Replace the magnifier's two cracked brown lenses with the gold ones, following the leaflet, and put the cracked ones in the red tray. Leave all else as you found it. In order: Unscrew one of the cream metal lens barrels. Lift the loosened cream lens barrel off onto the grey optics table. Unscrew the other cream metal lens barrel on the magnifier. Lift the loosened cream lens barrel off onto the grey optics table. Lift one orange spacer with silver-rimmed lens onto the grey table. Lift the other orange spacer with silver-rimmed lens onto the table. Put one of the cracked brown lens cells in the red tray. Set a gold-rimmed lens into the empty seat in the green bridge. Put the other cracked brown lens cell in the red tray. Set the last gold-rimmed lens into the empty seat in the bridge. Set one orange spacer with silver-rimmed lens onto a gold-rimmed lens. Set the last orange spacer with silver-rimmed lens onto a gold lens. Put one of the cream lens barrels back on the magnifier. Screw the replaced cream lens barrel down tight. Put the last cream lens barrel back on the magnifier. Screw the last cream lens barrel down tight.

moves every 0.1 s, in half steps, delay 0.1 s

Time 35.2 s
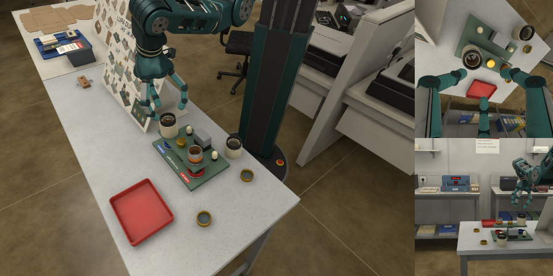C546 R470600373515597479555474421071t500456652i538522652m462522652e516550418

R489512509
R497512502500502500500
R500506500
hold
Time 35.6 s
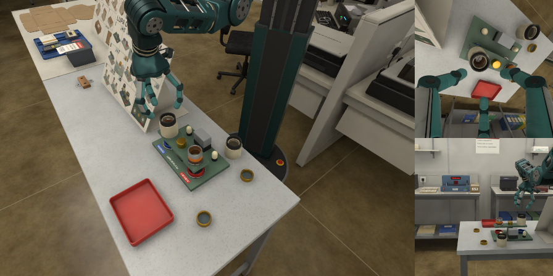C546 R469602375514597478553474419071t500456652i538522652m462522652e516551419

hold
hold
hold
R502500499
hold
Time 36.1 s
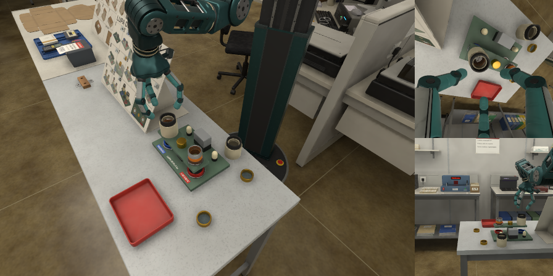C546 R469602375514597479553474419071t500456652i538522652m462522652e516551419

hold
hold
B497500500
B490500500
B485500500
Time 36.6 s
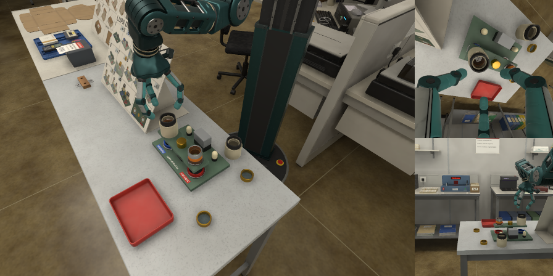C546 R469602375515597479553474419071t500456652i538522652m462522652e517551421

B488500499
hold
R499502498
hold
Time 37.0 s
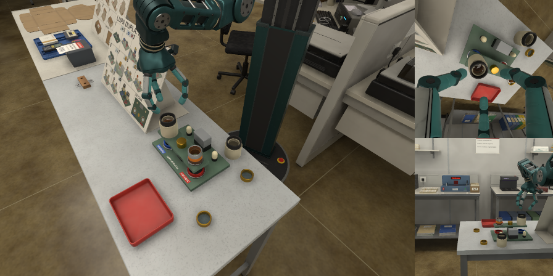C546 R472601380514597478553474420071t500456652i538522652m462522652e518551424

hold
hold
hold
hold
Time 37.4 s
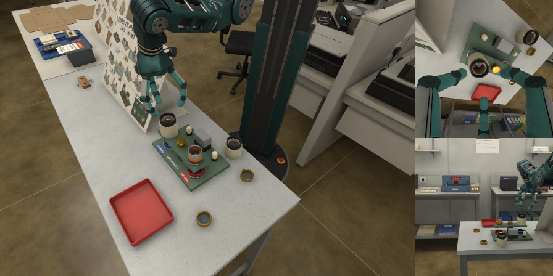C546 R471602378515597479553474419071t500456652i538522652m462522652e518551423

hold
hold
R498504497
R500510500
